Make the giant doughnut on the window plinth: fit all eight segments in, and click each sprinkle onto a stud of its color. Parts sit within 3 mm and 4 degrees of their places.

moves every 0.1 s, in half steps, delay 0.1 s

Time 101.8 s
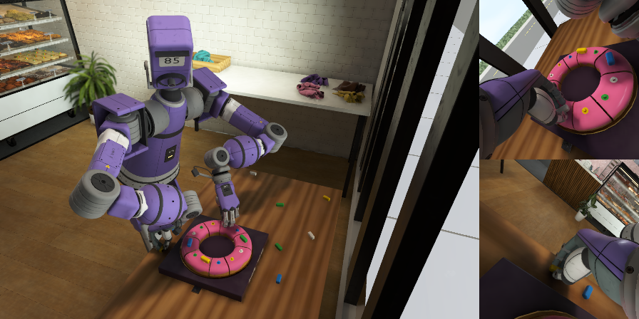C531 R441709454500600500404500529006t512536624i524556625m505559625r490543556e416624413 L495693470505600502460500592011t515466625i524440625m507440625r490460566e538649544

Rm500486493 Lt500498500i500502500m499501500
Rt504527488 Lt501488496i499505498m499505497r500500499
Ri497489496 Lt502477491i498509496m499510495r500500497
Lt503471486i497513494m499513493
Lt505461478i496519491m499519489r500500497
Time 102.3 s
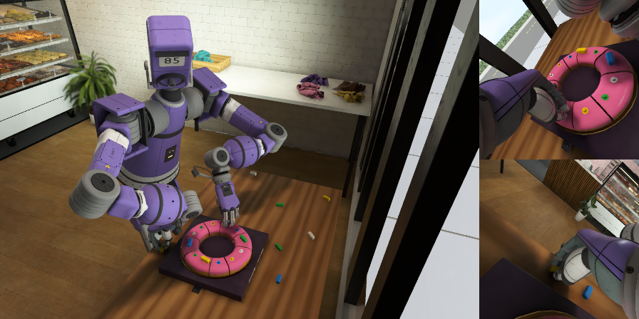C531 R441709454500600500404500529006t511536624i524556625m506560626r490543556e416624413 L495693470504600502460500592007t515464625i524442625m506441625r490460564e538649544

Rt506527488 L500498500t506458475i495522490m499521488r500500497
Lt506458475m500522488e502492498
L502496500t507457474i493522490r500500497
L500498500
L498504502r500499497
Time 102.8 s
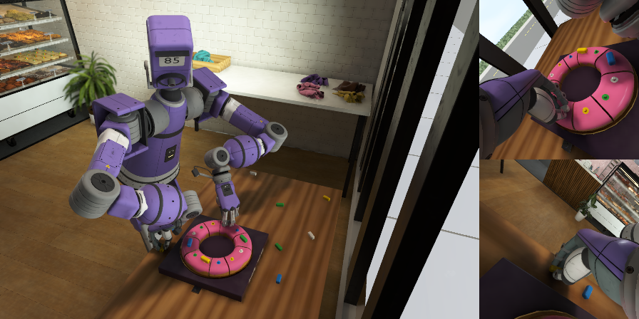C531 R441709454500600500404500529006t512536624i524556625m506559626r490543556e416624413 L495693470505600501460500591006t515463624i528444625m507441625r490460559e538648544

L498510502
L500516504
L500522504i492521489r500499499
Rt506527489i497488495 L498530506
L500528506t504476490i496511496m498511495
